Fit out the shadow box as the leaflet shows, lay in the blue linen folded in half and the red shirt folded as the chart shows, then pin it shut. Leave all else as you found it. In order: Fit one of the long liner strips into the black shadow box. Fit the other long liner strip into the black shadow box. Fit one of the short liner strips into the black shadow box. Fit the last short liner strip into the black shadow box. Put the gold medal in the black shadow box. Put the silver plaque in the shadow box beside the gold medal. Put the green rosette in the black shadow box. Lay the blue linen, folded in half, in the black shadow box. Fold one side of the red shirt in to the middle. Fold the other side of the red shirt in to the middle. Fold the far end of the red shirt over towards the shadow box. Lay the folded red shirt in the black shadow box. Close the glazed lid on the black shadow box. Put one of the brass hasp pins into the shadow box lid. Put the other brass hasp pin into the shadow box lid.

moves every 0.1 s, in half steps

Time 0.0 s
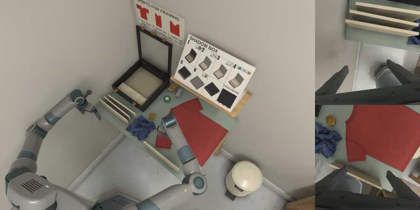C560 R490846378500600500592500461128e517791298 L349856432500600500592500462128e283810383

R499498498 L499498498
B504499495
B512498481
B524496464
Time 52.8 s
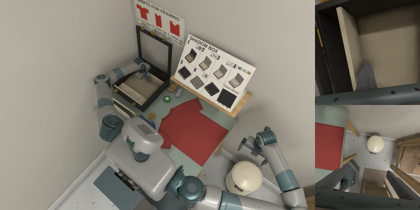C560 R601824341500600500577500437128e613763257 L445887528513598515437520425000e384792456

hold
hold
L502498499
L505498502
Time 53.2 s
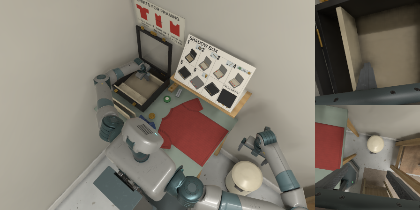C560 R601824341500600500577500437128e613763257 L445887528513598515437520425000e384792456

L507498506
L507496508
L509496507
L509496507
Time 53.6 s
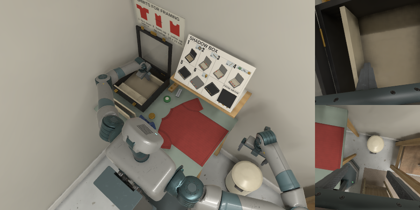C560 R601824341500600500577500437128e613763257 L447887529513598515437520425000e386792457

L507498508
L508498510
L508498510
L510498509
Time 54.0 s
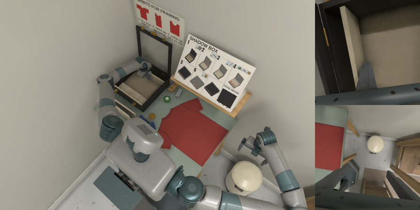C560 R601824341500600500577500437128e613763257 L448887531513598515437520425000e389793458

L509498507
L507498508
L507498508
L508498510
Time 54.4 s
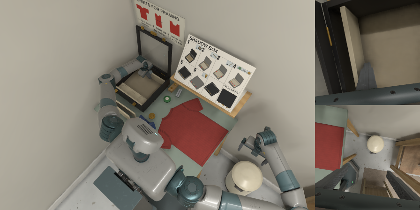C560 R601824341500600500577500437128e613763257 L450887533513598515437520425000e391793458

L510498509
L508498510
L508498510
L507498508
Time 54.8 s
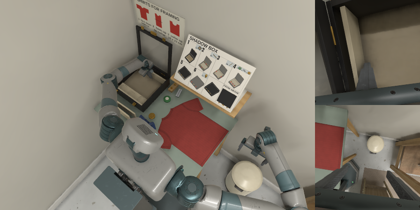C560 R601824341500600500577500437128e613763257 L451887535513598515437520425000e394794459

L507498506
Le517498504
hold
hold
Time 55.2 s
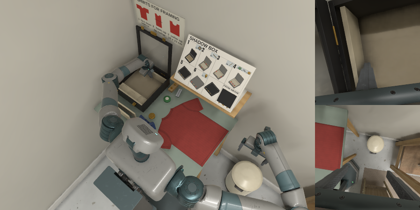C560 R601824341500600500577500437128e613763257 L452887536513598515437520425000e396793459

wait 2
L500498500
hold
L503498501
L503498501
L503498503
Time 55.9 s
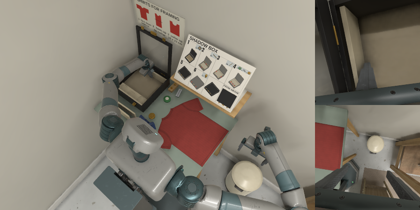C560 R601824341500600500577500437128e613763257 L452887536513598515437520425000e397793459

L503498503
L503498503
hold
L503498501
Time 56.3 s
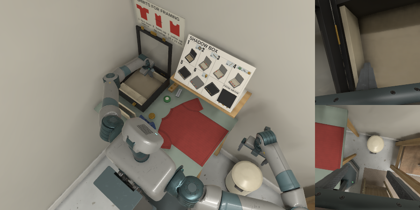C560 R601824341500600500577500437128e613763257 L453887537513598515437520425000e398794459

L503498501
L503498503
hold
L503498503
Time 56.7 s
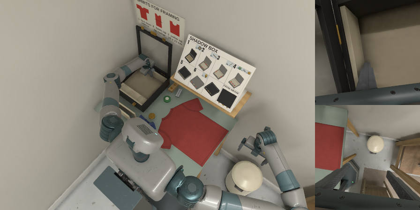C560 R601824341500600500577500437128e613763257 L453887537513598515437520425000e399794460

hold
L501498504502502499500
L499498498502500499500
hold
